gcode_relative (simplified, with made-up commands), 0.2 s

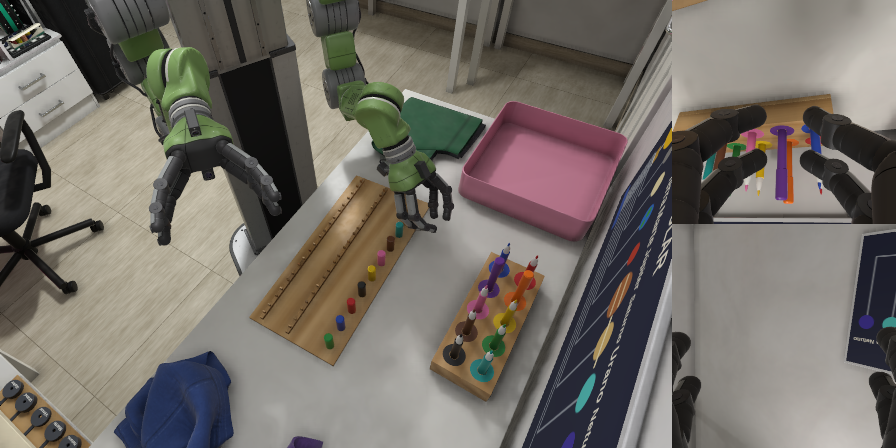R 535 -192 1185, 97 -11 -21, 9 99 -10, 126, tips 18 -74 147, 18 74 147, -18 74 147, -18 -74 147. L 500 188 892, 56 18 -81, -29 96 1, 25, tips 18 21 147, 18 -20 146, -18 -20 147, -18 21 147. Base. Camera 942 -183 1634, -57 21 -80, 43 90 -7

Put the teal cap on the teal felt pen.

T2 G91 G1 X-41.3 Y-14.9 Z-22.1 A-0.2 B0.3 C-1.5 S25.0
